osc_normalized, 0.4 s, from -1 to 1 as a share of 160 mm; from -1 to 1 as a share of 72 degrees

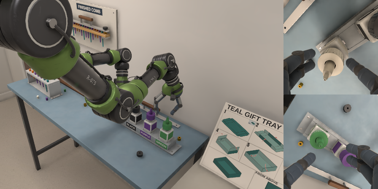R 668 -128 192, -14 15 -98, -66 72 20, 53, tips 0 -35 145, 12 35 146, -12 35 147. L 668 151 135, 13 13 -98, -69 -70 -18, 53, tips 0 36 145, 12 -35 147, -12 -35 147. Base. Camera -93 -639 804, 65 56 -50, 66 -75 3

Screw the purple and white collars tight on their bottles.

[0.004, 0.216, -0.098, 0.006, 0.012, 0.359, 0.15, 0.000, 0.000, 0.000, 0.000, 0.000, 0.000, 0.000, 0.000, 0.000, 0.008, 0.006, 0.000, 0.000, 0.003, 0.681, 0.15, 0.000, 0.000, 0.000, 0.000, 0.000, 0.000, 0.000, 0.000, 0.000, 0.000, 0.000, 0.000]
